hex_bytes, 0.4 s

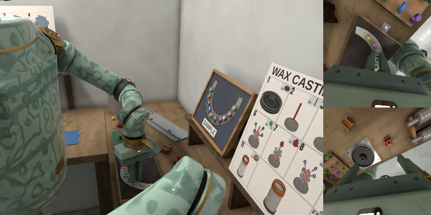R 35 432 252, 0 100 0, -6 0 -100, 110. L -76 513 652, 0 100 -1, -83 0 -56, 12. Base. Camera 1394, 0 39 92, 100 -1 0

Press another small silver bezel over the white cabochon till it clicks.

80080080080080080000080580488C800800800E3A800800800
